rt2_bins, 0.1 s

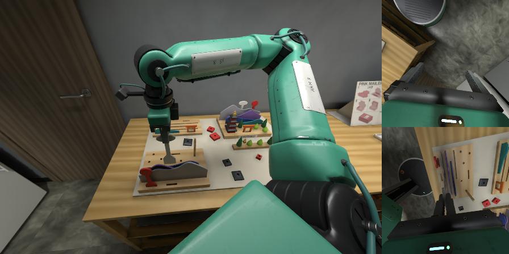R 405 -146 288, 1 0 -100, 87 -49 0, 5. L 432 364 255, 0 0 -100, 0 100 0, 110. Base. Head -34 39. Camera 124 -47 566, 64 -44 -63, -57 -82 0

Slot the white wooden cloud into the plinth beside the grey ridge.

0 125 131 112 128 128 128 255 128 128 128 128 128 128 0 128 128 128 128 128
